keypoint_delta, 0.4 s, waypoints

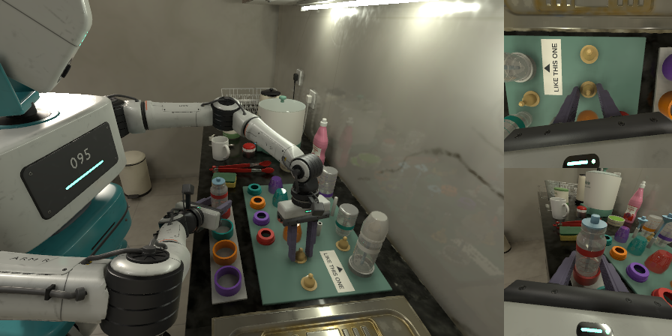R -94 532 669, 31 37 87, 94 1 -34, 54. L 151 563 486, 4 99 -15, -96 0 -29, 41. Base. Camera 589, 1 51 86, 100 -3 0

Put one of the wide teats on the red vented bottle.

R500501500510500497491499503 L500501500522499507478499494 B499500500
